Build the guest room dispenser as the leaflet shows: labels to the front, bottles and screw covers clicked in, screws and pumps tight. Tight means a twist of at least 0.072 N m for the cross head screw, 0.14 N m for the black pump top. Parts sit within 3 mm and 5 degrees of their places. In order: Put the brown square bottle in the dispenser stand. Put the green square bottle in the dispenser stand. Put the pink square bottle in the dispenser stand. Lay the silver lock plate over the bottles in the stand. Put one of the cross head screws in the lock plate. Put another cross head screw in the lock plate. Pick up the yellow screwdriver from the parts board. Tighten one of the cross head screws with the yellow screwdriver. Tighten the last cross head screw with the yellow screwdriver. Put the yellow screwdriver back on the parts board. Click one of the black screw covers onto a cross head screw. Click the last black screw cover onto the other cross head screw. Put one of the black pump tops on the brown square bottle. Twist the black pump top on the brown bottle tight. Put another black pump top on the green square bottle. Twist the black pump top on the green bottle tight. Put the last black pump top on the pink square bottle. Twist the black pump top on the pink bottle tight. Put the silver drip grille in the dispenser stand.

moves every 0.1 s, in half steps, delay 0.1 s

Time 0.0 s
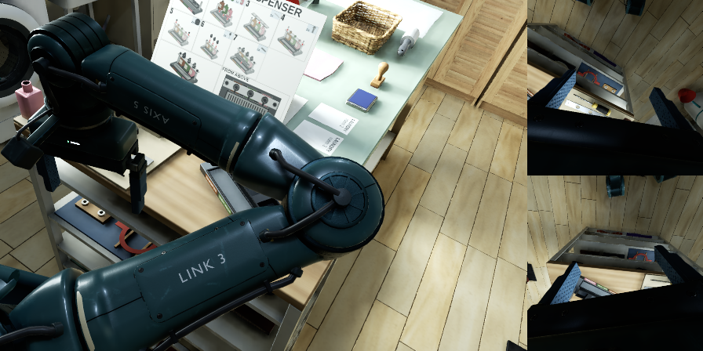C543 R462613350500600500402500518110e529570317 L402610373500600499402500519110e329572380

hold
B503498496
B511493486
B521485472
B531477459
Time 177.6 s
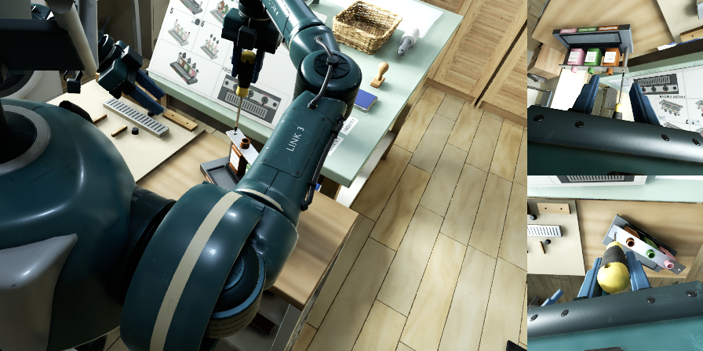C543 R510619450499600501599501483033e536574378 L469631433570571510486501599045e356591416

R502500501502380501500
R501500502502380501500
R499500502500382500500
R498500501500380500500
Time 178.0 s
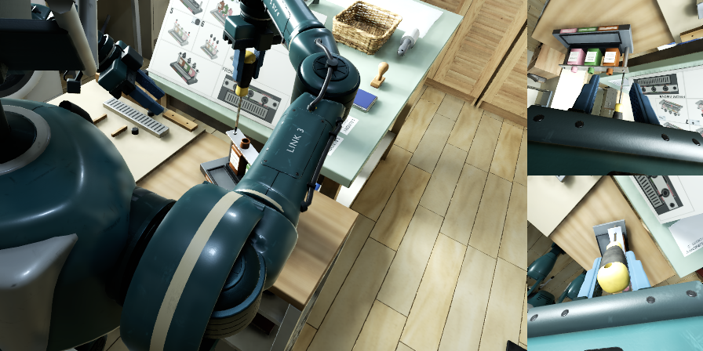C543 R511619450498600501577501563033e535576379 L469631433570571510486501599045e356591416

R498498501502380501500
R499498502502380501500
R500500500502380501500
R500500500502380501500
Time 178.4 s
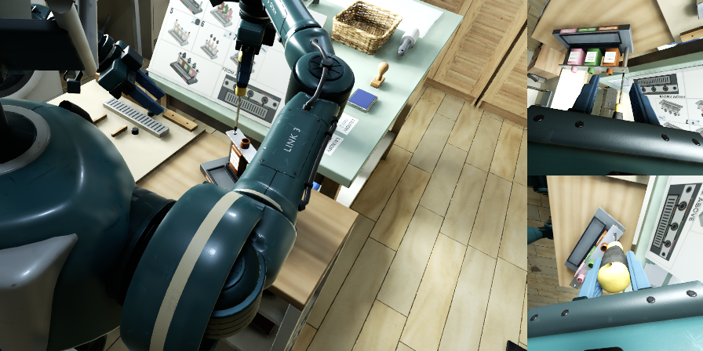C543 R510619450499600499503501600033e534576380 L469631433570571510486501599045e356591416

R498502499500388500500
R498510499500428500500
R498518499500480500500
R502514501500542500500
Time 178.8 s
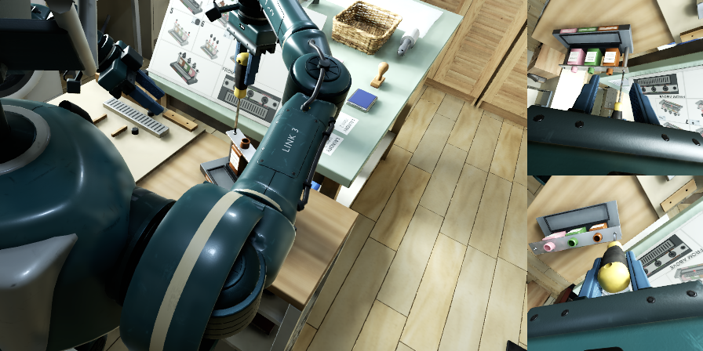C543 R510620450500600498443501582033e533577380 L469631433570571510486501599045e356591416

R502510501498590499500
R502510501498614499500
R502510501498620499500
R502510501498620499500
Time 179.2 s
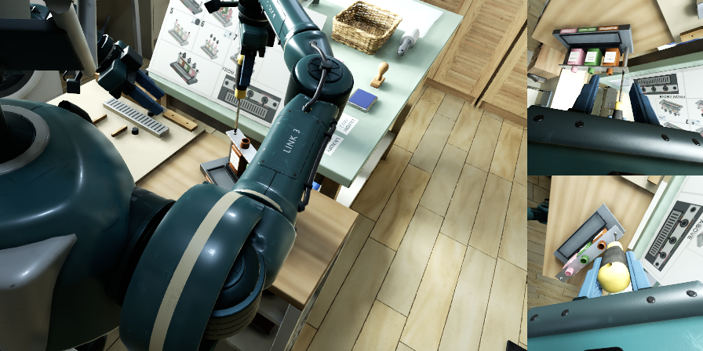C543 R510620450499600499511501599033e534577380 L469631433570571510486500599045e356591416

R502510501498620499500
R501510498498620499500
R501510498500620500500e515494491
R500510500498622499500
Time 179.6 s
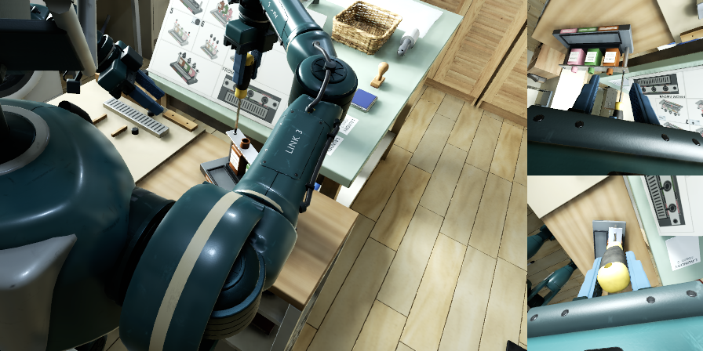C543 R510620450499600500576501565033e535577379 L469631433570571510486500599045e356591416

R500510500498612501500
R500510500498574499500
R500510500500530500500
hold
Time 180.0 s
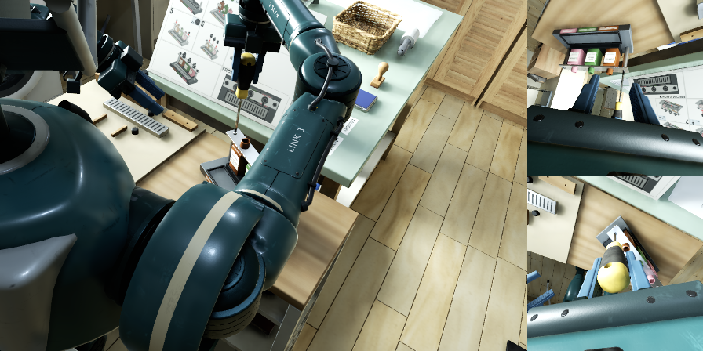C543 R510620449499600501600500508033e536575379 L469631433570571510486500599045e356591416

R499510502
R499510502499508502500
R499510502500538500500
R498510499500562500500
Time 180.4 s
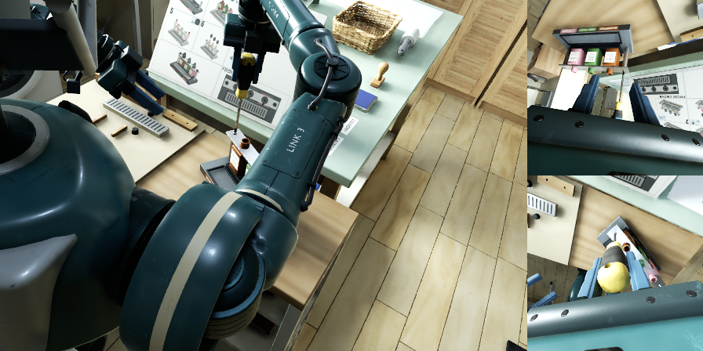C543 R510620450499600501600501504033e536575379 L469631433570571510486500599045e356591416

R498510501500550500500
R499510502499522502500
R499510502499506502500
hold
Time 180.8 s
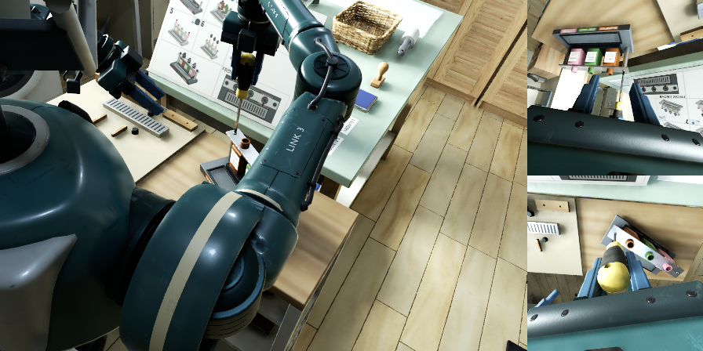C543 R510620449500600501597500477033e536575379 L469631433570571510486500599045e356591416

hold
R499510502499536502500
R499510502499564502500
R499510502499552502500
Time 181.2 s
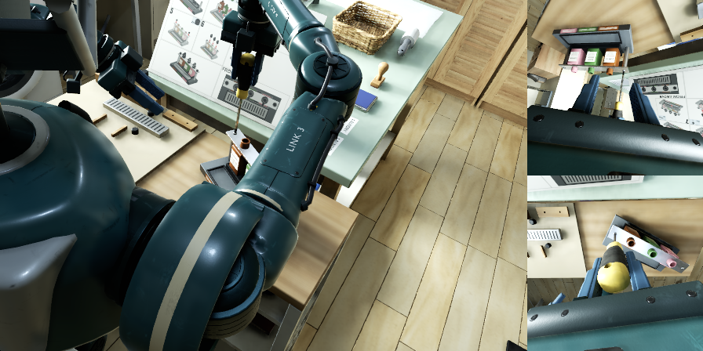C543 R510620449500600501592501461033e536575378 L469631433570571510486500599045e356591416

R498510501500522500500
hold
hold
R499510502499536502500
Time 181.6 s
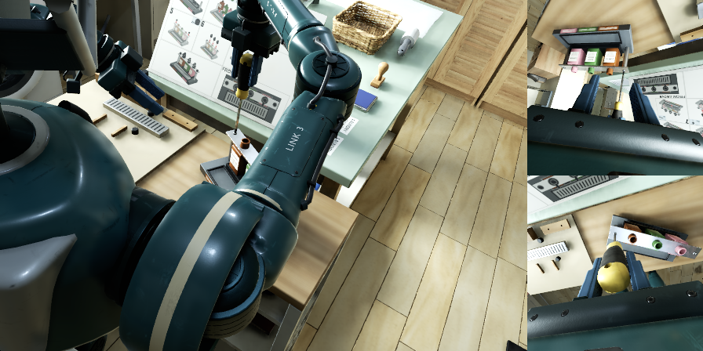C543 R510620449501600501585500448033e536575378 L469631433570571510486500599045e356591416

R499510502499566502500
R499510502499552502500
R498510501500522500500
hold
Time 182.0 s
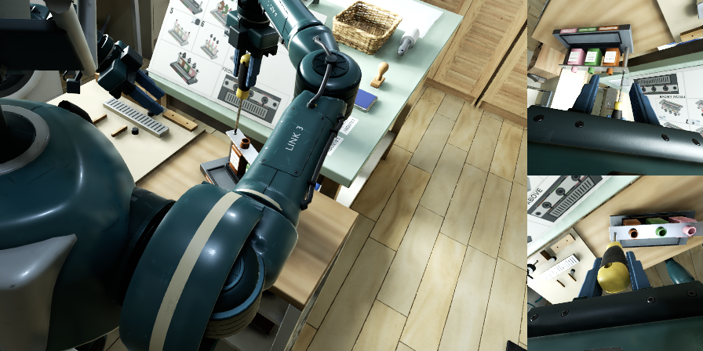C543 R510620449501600501566501424033e536574378 L469631433570571510486500599045e356591416

hold
R499510502499536502500
R499510502499566502500
R499510502500554500500
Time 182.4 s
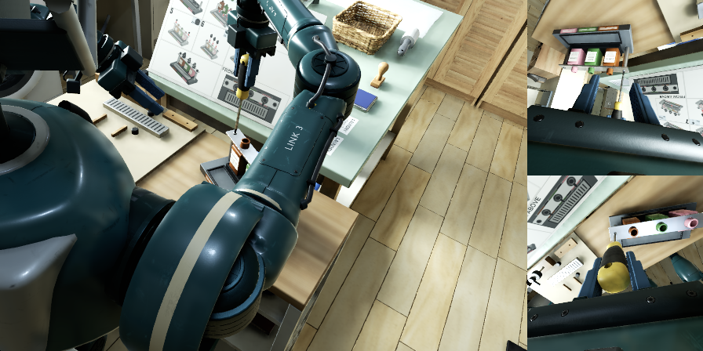C543 R510620449501600501553501415033e535574379 L469631433570571510486500599045e356591416

R498510501500524500500
hold
R499510502
R499510502499510502500
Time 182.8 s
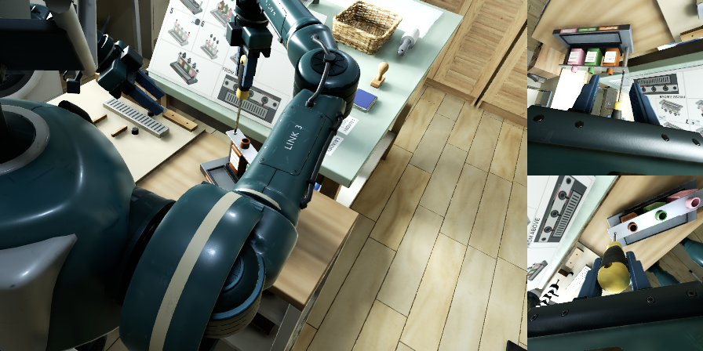C543 R510620449501600501538501408033e535574379 L469631433570571510486500599045e356591416

R499510502499550502500
R498510501500586500500
R498510501500572500500
hold
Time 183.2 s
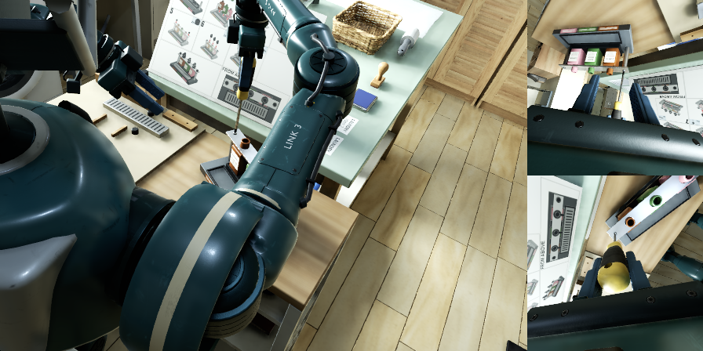C543 R510620449502600501502501400033e535573379 L469631433570571510486500599045e356591416

hold
hold
R499510502499494502500
R499510502499486502500
R499506502
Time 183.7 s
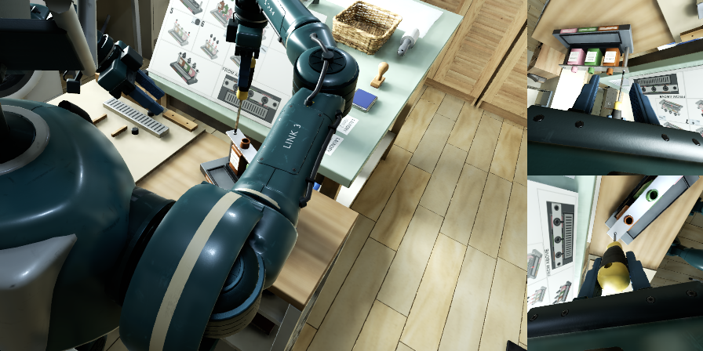C543 R510620449502600501498501400033e535573379 L469631433570571510486500599045e356591416

R499500502502494501500
R499490502502496501500
R500480500502492501500
R497476497501480496500
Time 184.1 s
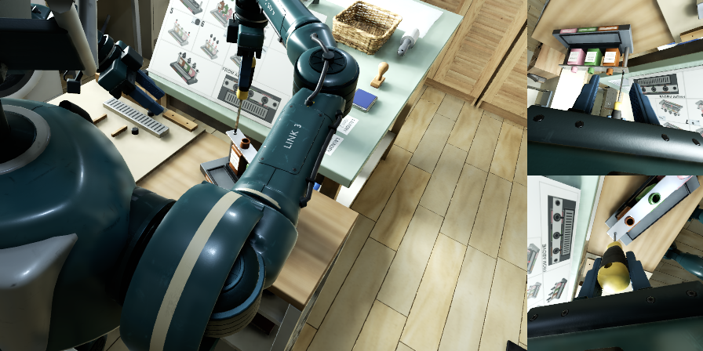C543 R510620449502600501505501400033e535573379 L469631433570571510486501599045e356591416

R497482495503464490500
R496492493504446486500
R496498491506434485500
R494504490508426484500
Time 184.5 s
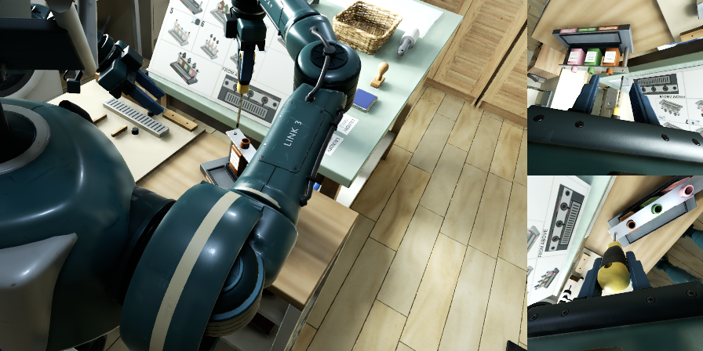C543 R509616449507600504529502404033e535571378 L469631434570571510486501599045e356591416

R492504492510424484500
R489504493512424487500
R491504494513426489500
R489506493515426489500
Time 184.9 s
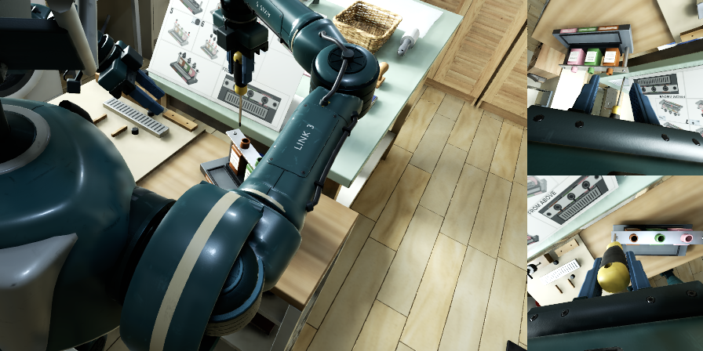C543 R507617447513598516575501433033e541570375 L469631433570571510486501599045e356591416

R487510495517424492500
R487516495518426494500e547512471
R485522494519424499500
R484526492518424501500
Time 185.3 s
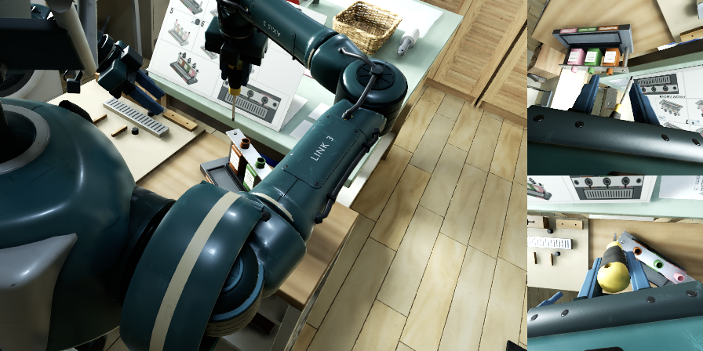C543 R505619446506594533598501482033e550571369 L469631433570571510486501599045e356591416

R482528491518424503500
R482532489519422505500
R481532487517422506500
R481532487516422510500
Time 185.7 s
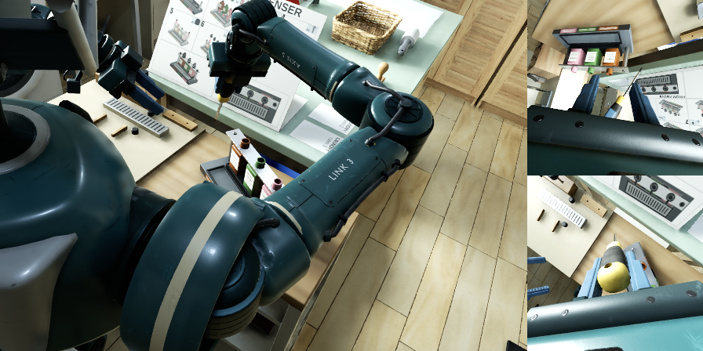C543 R501625444483589542593501536033e559580363 L469631433570571510486501599045e356591416

R479532484515422512500
R480534482515422514500
R480532480512420516500
R481532478510420517500
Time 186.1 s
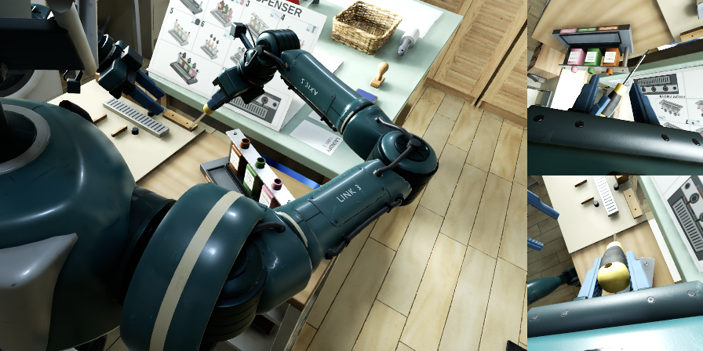C543 R497632440454582533560501580033e564592360 L469631433570571510486501599045e356591416

R483530477508422518500 L502500501
R485528478506428518500 L507500498
R489524480502438515500 L514500493
R491518485501456511500 L523500490
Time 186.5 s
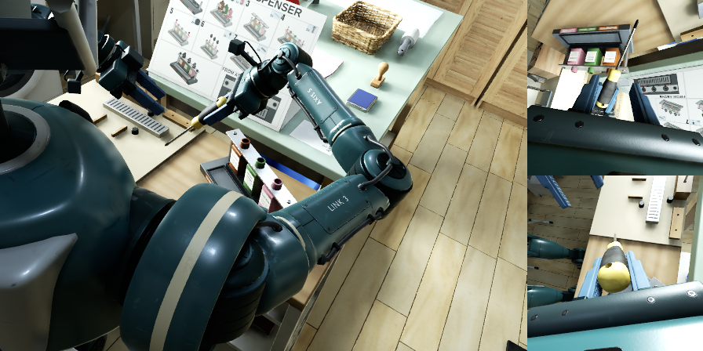C543 R493638436433574505509501600033e560603364 L469631433570571510486500599045e356591417

R494512490502472507500 L528500489
R497506495501486502500 L525500490
L518500492
L509500496
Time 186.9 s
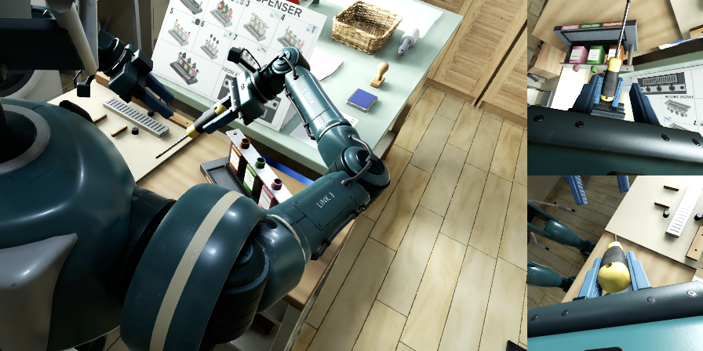C543 R492641433429570489486501599033e554606368 L475631431570571510486500599045e362591420

L505500497
hold
L500500500
hold
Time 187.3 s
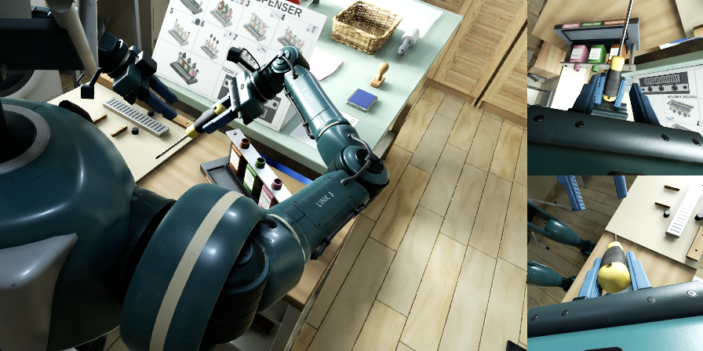C543 R492641433430570489486501599033e554606368 L476631431570571510486500599045e362591420

L502504501
L506510502
L514520504
L517526505
L522532504e524504512
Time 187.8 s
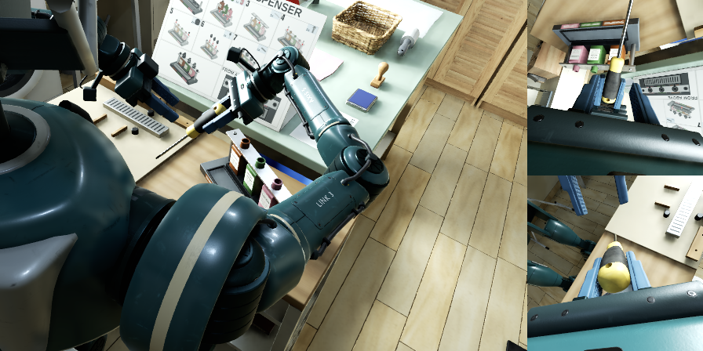C543 R492641433430570489486501599033e554606368 L478634431570571510486500599045e365593421

Re501502498 L524532504500498500495e526506511
L528532505
L528532503
L528532503
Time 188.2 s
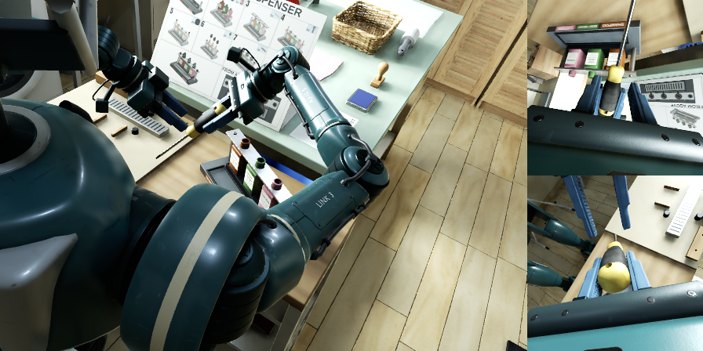C543 R492641433430570489486501599033e554606368 L483641432570571510485501599040e370595424

L528528505
L522520504
L514512502
L506506500
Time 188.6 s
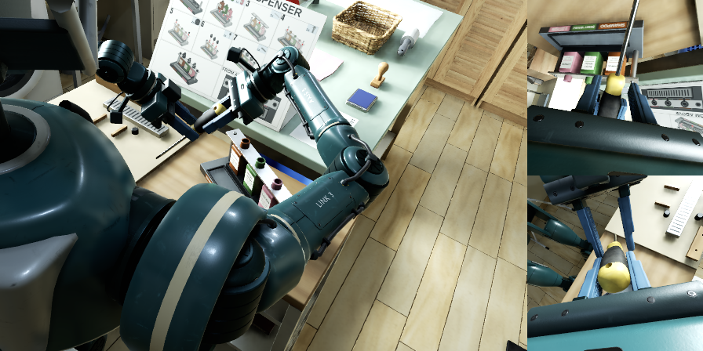C543 R492641433430570489486501599033e554606368 L488646433570571510485501599040e375597425

hold
hold
L498500499500500500460
hold
